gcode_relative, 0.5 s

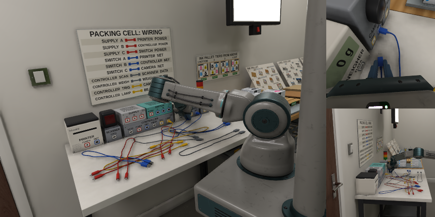R 661 -344 26, 14 -59 -80, -97 -23 0, 15. Base. Camera -139 569 415, 73 -64 -25, -68 -73 -10

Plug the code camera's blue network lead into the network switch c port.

G91 G1 X-12.7 Y49.7 Z63.8 A0.6 B0.2 C27.2 S0.0
